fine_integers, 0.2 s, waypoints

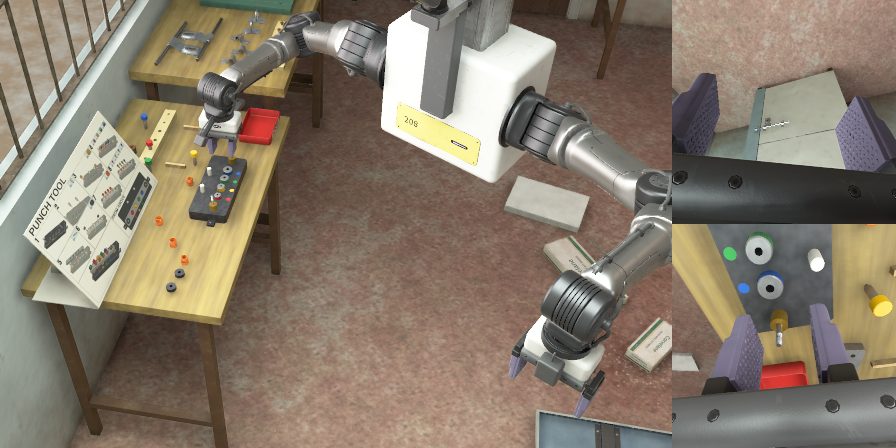R 211 -537 98, 1 0 -100, 47 -88 0, 40. L 577 511 436, 0 0 -100, 0 100 0, 94. Base. Camera 1327 685 1428, -57 -44 -70, -62 78 2
21138,-53730,9763,-30477,-7550,-135,3955,57722,51097,43618,-8,31410,-17,9400,0,0,0

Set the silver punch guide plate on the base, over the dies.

17231,-57597,9842,-30672,-7015,-33,4788,57714,51101,43613,-8,31414,-6,9400,-9,-1,2
